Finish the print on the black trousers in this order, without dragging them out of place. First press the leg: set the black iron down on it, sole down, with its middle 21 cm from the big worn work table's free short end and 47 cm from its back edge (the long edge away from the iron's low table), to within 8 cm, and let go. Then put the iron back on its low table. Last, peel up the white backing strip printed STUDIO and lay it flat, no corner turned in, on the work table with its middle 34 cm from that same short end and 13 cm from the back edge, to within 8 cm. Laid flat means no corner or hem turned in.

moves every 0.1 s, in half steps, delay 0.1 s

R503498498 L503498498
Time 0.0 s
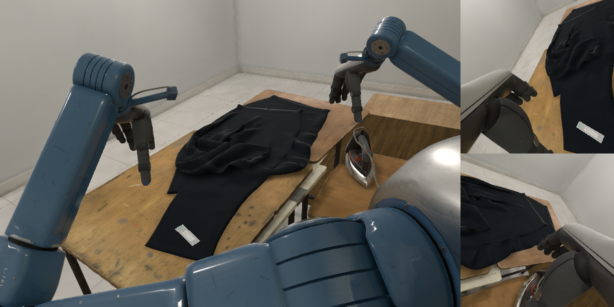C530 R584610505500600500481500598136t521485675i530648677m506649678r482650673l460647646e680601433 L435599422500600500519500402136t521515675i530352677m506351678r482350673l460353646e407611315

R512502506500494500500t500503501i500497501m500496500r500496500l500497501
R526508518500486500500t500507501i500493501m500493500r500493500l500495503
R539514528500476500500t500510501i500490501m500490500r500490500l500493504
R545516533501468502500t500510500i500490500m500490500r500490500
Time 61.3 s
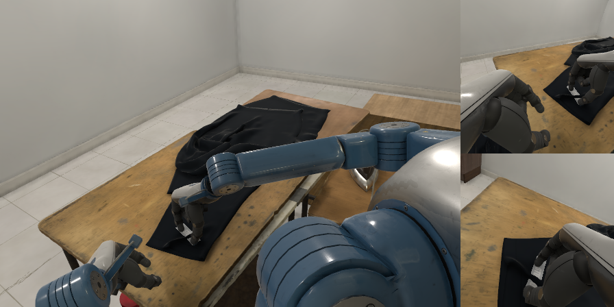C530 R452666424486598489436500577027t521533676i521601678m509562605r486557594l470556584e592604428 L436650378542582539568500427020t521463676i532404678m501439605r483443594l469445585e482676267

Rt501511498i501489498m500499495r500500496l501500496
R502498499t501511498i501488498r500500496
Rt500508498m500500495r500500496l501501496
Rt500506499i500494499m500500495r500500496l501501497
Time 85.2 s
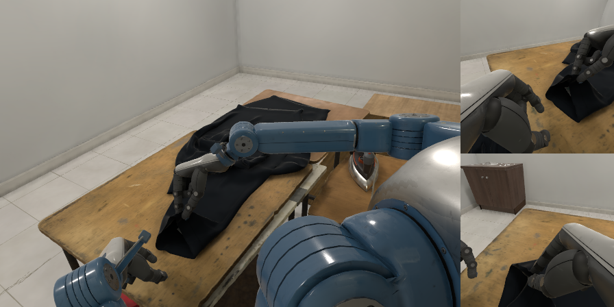C530 R451651431470581450415502553000t519556677i523575679m509564589r486561579l469559572e606601435 L437657387543582539568499427020t521463676i532404678m501439605r483443594l469445585e484677271

R511494527487488510500e494516492 L507512522
R506494515492494506500 L504506512
hold
R503498498
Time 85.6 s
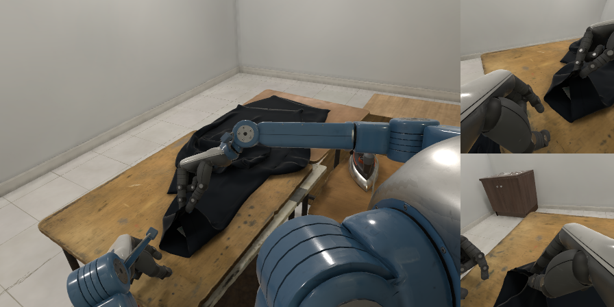C530 R452650436470574440411501546000t519556677i523575679m509564589r486561579l469559572e606603434 L438660392542582539568499427020t521462676i532404678m501439605r483443594l469445585e484679274

R504498499501500502500
hold
hold
hold
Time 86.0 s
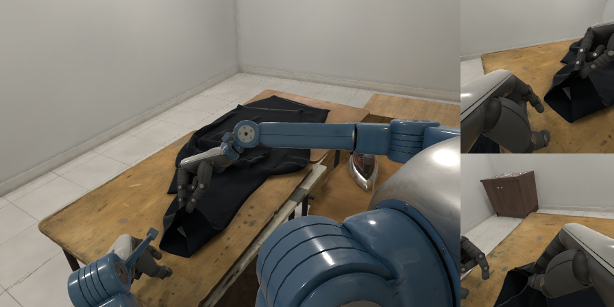C530 R453650436469574440411500546000t519556677i523575679m509564589r486561579l469559572e606604434 L438660392542582539568500427020t521463676i532404678m501439605r483443594l469445585e485679274

hold
R502496496 L503496498
hold
R500496497
L502496499
hold
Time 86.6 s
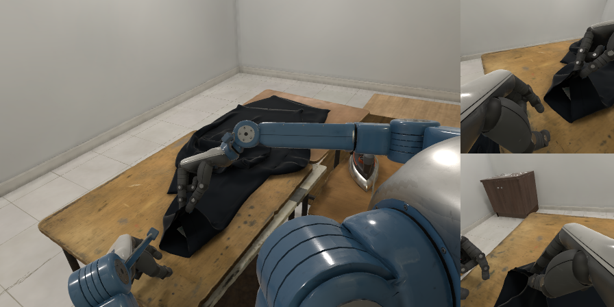C530 R452650436469574440411500546000t519556677i523575679m509564589r486561579l469559572e606604434 L438660392542582539568500427020t521463676i532404678m501439605r483443594l469445585e485679274

hold
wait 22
L508498511i498495500m500500501
L515498526t501496500i498499500
L519498536t500492500i498504500
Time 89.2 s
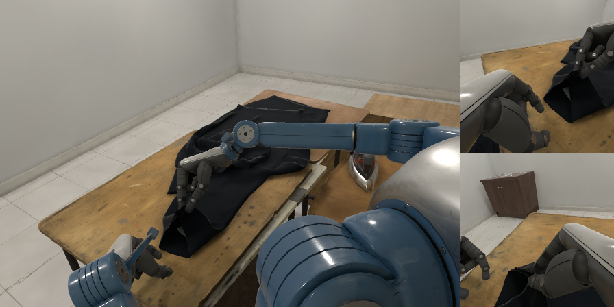C530 R452650436469574440411500546000t519556677i523575679m509564589r486561579l469559572e606604434 L439660393542582539568500427021t521463676i531403678m501439605r483443594l469445585e485679275

L521498537500498500500t500490500i498507499m500499500
L521498537t500496500i499508499
L522498539t500497500i499508499
L522498539t500497500i499507500
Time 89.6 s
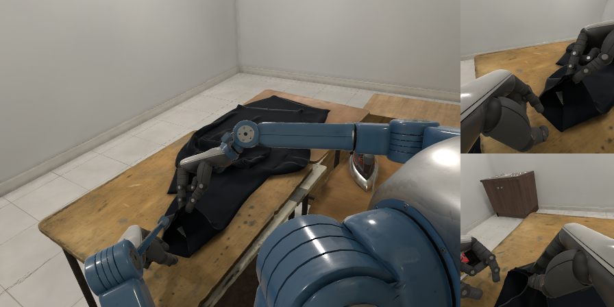C530 R452650436469574440411500546000t519556677i523575679m509564589r486561579l469559572e606604434 L442660401542582539569499427011t521453676i530404678m501439604r483443594l469445585e484680280

R503498498 L521498537503498500500t500497500i499507500
R503502498e494496499 L522500536i499508500
R502504496e493492500 L522500536502498499500i500509499
R502504496e494488502 L521500537500498500500t500497499i497501498m502499502r501500499
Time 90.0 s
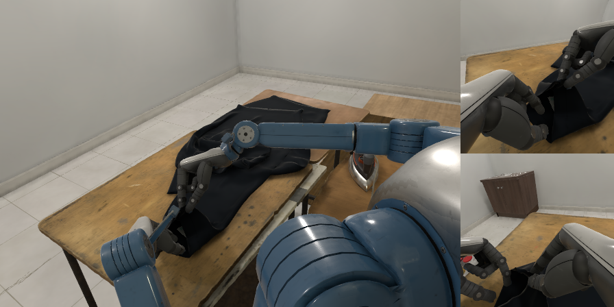C530 R452650436469574440411500546000t519556677i523575679m509564589r486561579l469559572e606603434 L446661409542581540569500428006t521451677i531408679m501440604r483443594l469445585e485681286

R502504496e491492502 L521502537t501485496i497511496m503499498r501500497l501499497
R502504499 L522502539501498502500t500501500i495501500m503499501r501500500l501500500
R500504497 L522502536i496504501m503499502l501500501
R502506496 L521502534t500498500i497499499m502499501r501500500l501500500
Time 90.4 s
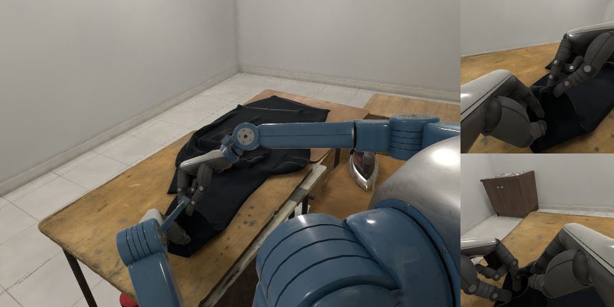C530 R452652435469574440411500546000t519556677i523575679m509564589r486561579l469559572e606601434 L450662418542581540570500429000t522442674i528416677m504439603r484443592l469445583e486682293

R502506496 L516502528502498499500t501480494i500514494m502500496r501500496l501499497
L510500517t500503501i498500501m501500501r501500500l501500500
Lt500504501i498497502m501500501r500500501l501500501
Lt501496498i500506498m501500498r500499498l501499499
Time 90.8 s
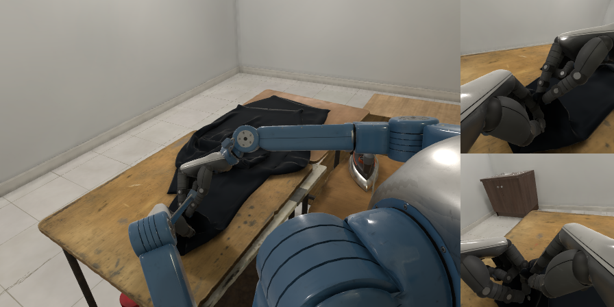C530 R452654435469574440411500546000t519556677i523575679m509564589r486561579l469559572e606602434 L453663424542581541571499429000t522439674i525420676m507438602r486443591l469444582e487683298

Lt501484495i501514495m501500495r500500496l501499496
Lt501490497i501509497r500500496
Lt501495499i500504499m501500496r500500496l501499497
Lt499512503i497493503m501501505r500500503l500501504
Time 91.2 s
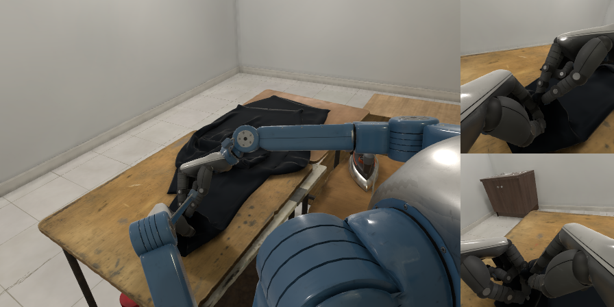C530 R452653435469574440411500546000t519556677i523575679m509564589r486561579l469559572e606602434 L453663424542581541571500429000t522439674i525422675m508438600r486443589l470444580e488683298

Li497492504m501501505r500499505l500501505
Li497492503l500502504
Li500499500m500499502r500500502l500500502
Li500502499
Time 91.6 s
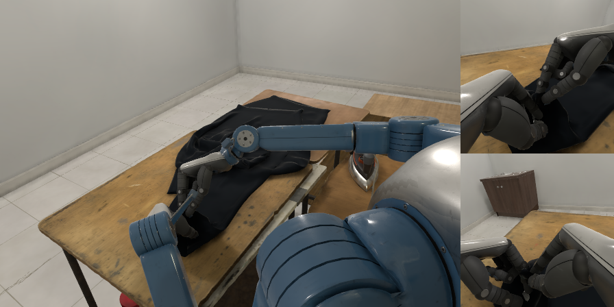C530 R452653435469574440411500546000t519556677i523575679m509564589r486561579l469559572e606602434 L453663424542581541571500429002t521450676i522414679m509439604r486442593l470445584e488683297

hold
L501496494t500502500i500500499
L495496484t500504500i499497499
L489494473
L484492462500502500500
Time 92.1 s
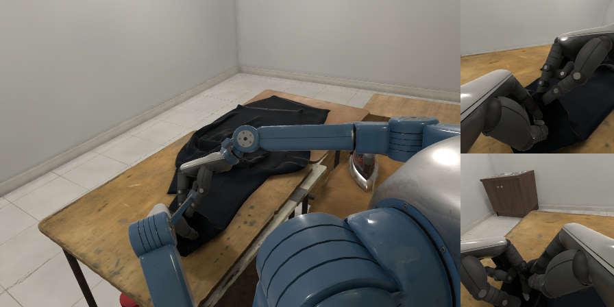C530 R452653435469574440411500546000t519556677i523575679m509564589r486561579l469559572e606602434 L453662423542581541571500429004t521452677i522416678m509438605r486443594l469445585e488683296

L481492454i500499501
L480492450498502501500
L478490451
L478490454500504503500
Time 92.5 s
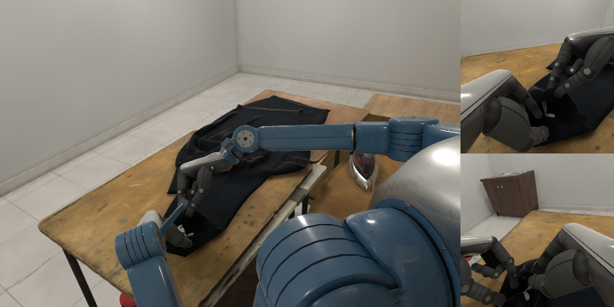C530 R452653435469574440411500546000t519556677i523575679m509564589r486561579l469559572e606602434 L449661414542581541570500429008t521454677i522413678m509438605r486443594l469445585e486682289

L478492454e491494474
L477492453
L478492454499502498500
L480492460
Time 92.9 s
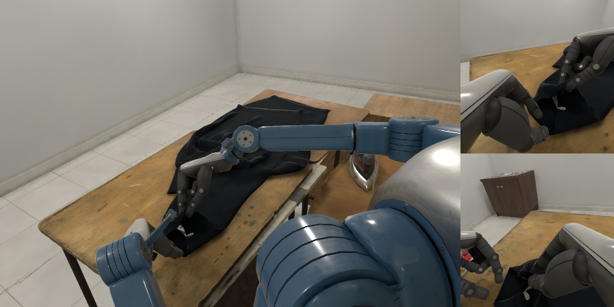C530 R452653435469574440411500546000t519556677i523575679m509564589r486561579l469559572e606602434 L444660404541582540569501428008t521454677i522413678m509438605r486443594l469445585e485681283

L485494471
L492496483
hold
hold
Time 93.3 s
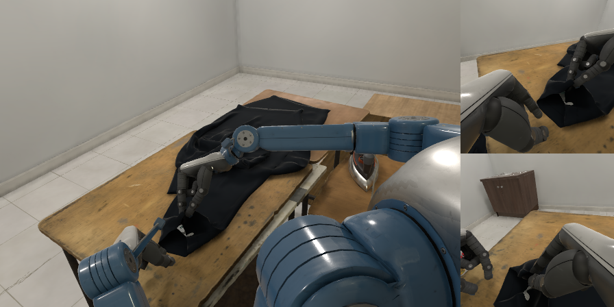C530 R452653435469574440411500546000t519556677i523575679m509564589r486561579l469559572e606602434 L440659398542582540568500427008t521454677i522413678m509438605r486443594l469445585e483679278

hold
Lt511496500i499491501m499500503
Lt546476492i499458501m498497527r500505511l500500502
Lt566452474i505416485m496449568r496479558l498497529
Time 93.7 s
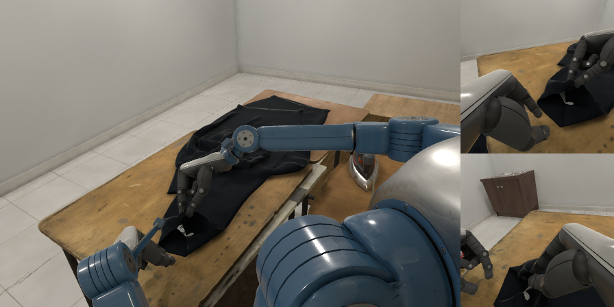C530 R452653435469574440411500546000t519556677i523575679m509564589r486561579l469559572e606602434 L440659398542582539568500427008t529452677i522407679m509438608r486443594l469445585e483679278

Lt556432452i508408467m497373553r489411574l486458561
Lt517427440i514433461m499353501r490362534l477403546
Lt487445454i511471477r494387489l475390501
Lt491475477m501473482r500447475l483430474
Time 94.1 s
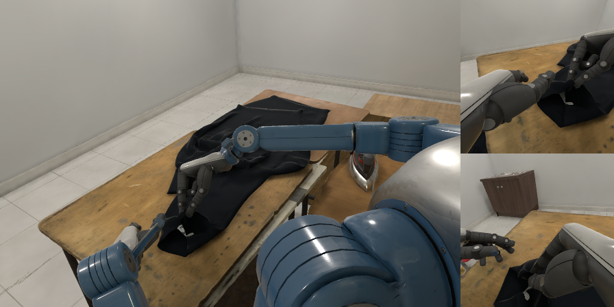C530 R452653435469574440411500546000t519556677i523575679m509564589r486561579l469559572e606602434 L440659398542582540568500427048t595370619i533304645m505298659r475330665l451372649e483679278

Lt494494496i500505506m500498499r500488490
Lt499515511i490543531m499533522r501518512l498500500
Lt487534519i487590539m499607521r504581522l505536522
Lt472553515i491613523m502640470r508628482l519594512
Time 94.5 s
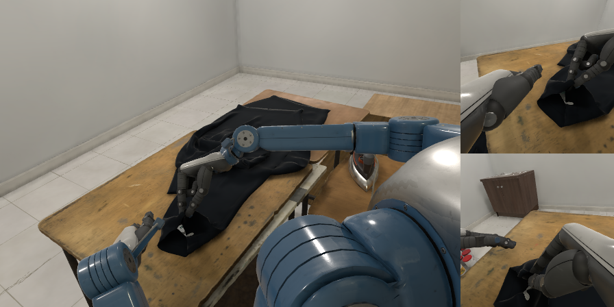C530 R452653435469574440411500546000t519556677i523575679m509564589r486561579l469559572e606602434 L440659398542582539568500427024t582364616i529328665m505310666r476318658l441332627e483679278

Lt456561497i499586502m504603431r509607436l525607464
L502496499501500502500t463544491i502541494m503538440r503550434l516569441
Lt478526492l510518455
Lt490509496i500503499m500501495r501502490l504500484
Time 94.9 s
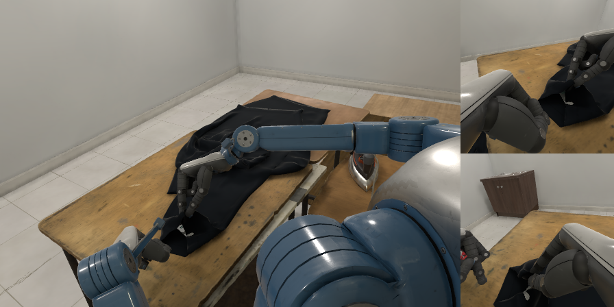C530 R452653435469574440411500546000t519556677i523575679m509564589r486561579l469559572e606602434 L440659398542582540568501427000t541432621i524429678m508438608r485444603l466446594e483679278

Lt496502496i500502500r500499493l502499495
R503492498 Lt498500497m500500499
R503484498 Lt498500497i500501500l500500499
R504478499 Lt497500497i500500501
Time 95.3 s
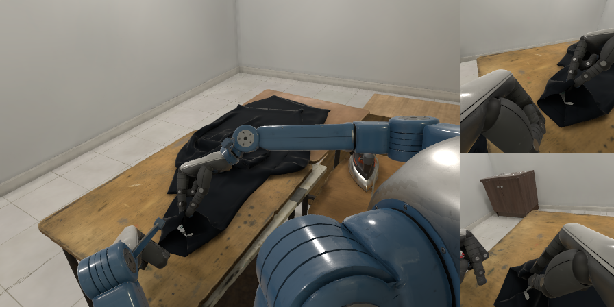C530 R452653435469574440411500546000t519556677i523575679m509564589r486561579l469559572e606602434 L440659398542582540568501427000t532437616i524432677m508438606r486443594l469445585e483679278

R504478499 Lt498500498i500501500
R506478498
R505478496
R503484498 Li500498501
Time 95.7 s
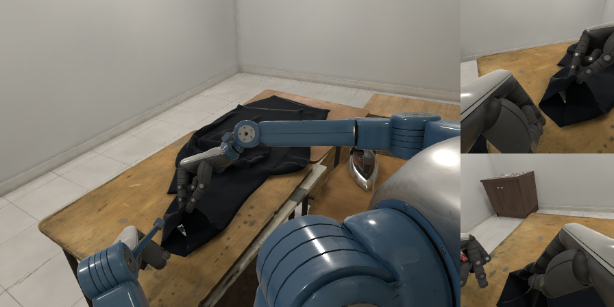C530 R453649435469574440411500546000t519556677i523575679m509564589r486561579l469559572e607600435 L440659398542582540568501427000t530438614i525433677m508438605r486443594l468445585e483679278

Li500499500
hold
hold
Li500501500
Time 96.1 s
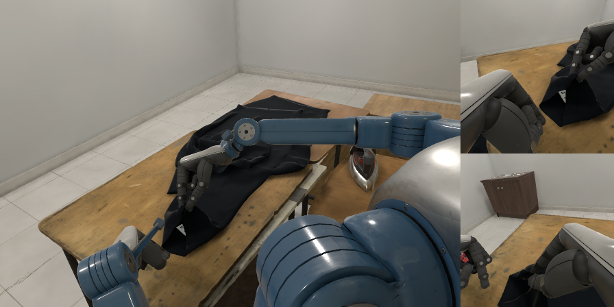C530 R453648435469574440411500546000t519556677i523575679m509564589r486561579l469559572e607599435 L440659398542582540568501427000t530438614i525432677m508438605r486443594l468445585e483679278

Li500500501
L504498502502498503500
L506500511509494508500
L506504518516488515500e545506476
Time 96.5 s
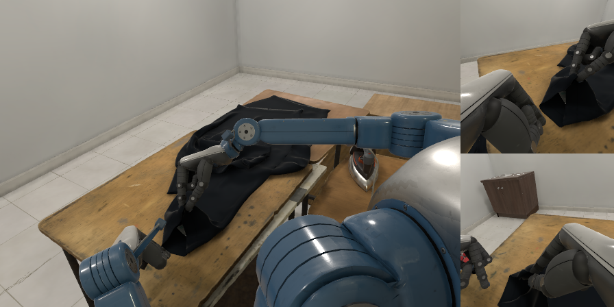C530 R453648435469574440411500546000t519556677i523575679m509564589r486561579l469559572e607599435 L440659399540582541569503428000t530438614i525434676m508438605r486443594l468445585e484679278

L507504520522484519500e555500453
L509504516524482522500e565498446
L512504516525480523500e574500452
L512506519527480522500e579500458
